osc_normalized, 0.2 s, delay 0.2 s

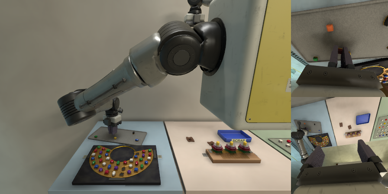R 525 45 569, 0 0 -100, 0 -100 0, 94. L 470 489 36, 1 0 -100, -53 -85 0, 13. Camera -340 317 456, 97 -2 -25, -2 -100 1

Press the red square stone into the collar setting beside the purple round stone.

[0.000, 0.000, 0.000, 0.000, 0.000, 0.000, -1.00, -0.244, -0.066, 0.050, 0.003, -0.009, -0.204, 1.00]
